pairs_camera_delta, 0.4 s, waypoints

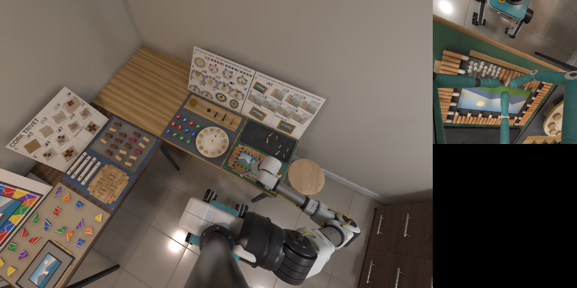R 192 165 1187, -21 21 95, -79 -62 -4, 19, tips 0 -16 167, 14 8 167, -13 8 167. Camera 1179, 0 -36 -93

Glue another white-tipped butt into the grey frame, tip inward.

position x=+44 y=-67 z=+3 rotation rx=-4.6 ry=+19.5 rz=+45.2 grip=+1 thumb thumb_x=+0 thumb_y=+0 thumb_z=+0 index index_x=+0 index_y=+0 index_z=+0 middle middle_x=-1 middle_y=+0 middle_z=+0
